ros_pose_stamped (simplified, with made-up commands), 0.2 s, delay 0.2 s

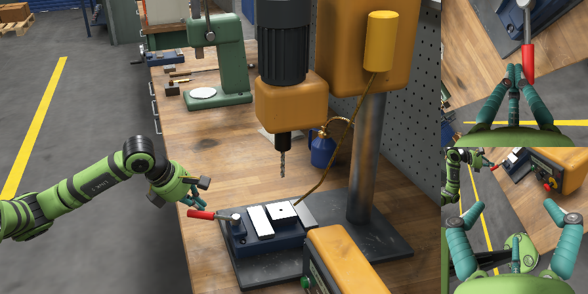R 454 -72 256, 17 87 -46, 98 -20 0, 102. L 453 495 97, 53 18 -83, -12 -95 -29, 2. Camera 371 -347 724, 15 86 -48, 98 -20 -6
right_pose: {position: {x: 0.4540, y: -0.0721, z: 0.2564}, orientation: {x: -0.660, y: -0.543, z: -0.402, w: 0.328}}
right_gripper: {position: 0.1019}
left_pose: {position: {x: 0.4531, y: 0.4951, z: 0.0972}, orientation: {x: -0.952, y: 0.095, z: -0.265, w: 0.123}}
left_gripper: {position: 0.0019}

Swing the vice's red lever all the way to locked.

right_pose: {position: {x: 0.4539, y: -0.0724, z: 0.2564}, orientation: {x: -0.660, y: -0.543, z: -0.402, w: 0.328}}
left_pose: {position: {x: 0.4323, y: 0.4273, z: 0.0843}, orientation: {x: -0.953, y: 0.097, z: -0.261, w: 0.118}}
left_gripper: {position: 0.0000}
